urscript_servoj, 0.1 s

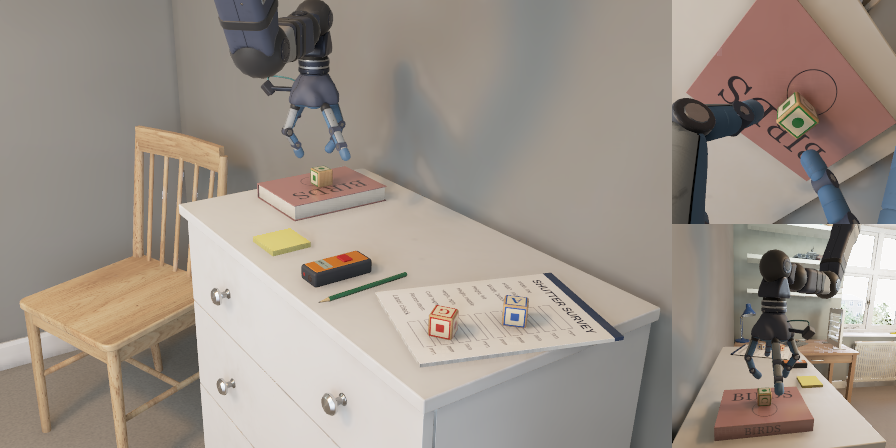R joints -68 22 78 0 -101 41, 159 396 112, 0 0 -100, 89 45 0, 49, tips 0 -33 147, 114 0 130, 0 32 147, -115 0 129. Torso joints 672. Base. Camera 69 -1095 556, 8 92 -38, 100 -9 0
servoj([-1.1879, 0.3874, 1.3658, -0.0006, -1.7579, 0.7218])
rq_move(172)
set_thumb([0.000, -0.033, 0.147])
set_index([0.114, 0.000, 0.130])
set_middle([0.000, 0.032, 0.147])
set_ring([-0.115, 0.000, 0.129])
set_torso([0.672])
set_base([0.000, 0.000, 0.0000])

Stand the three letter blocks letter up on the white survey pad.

servoj([-1.1940, 0.3954, 1.3538, 0.0148, -1.7497, 0.7140])
set_base([0.000, 0.000, -0.0001])
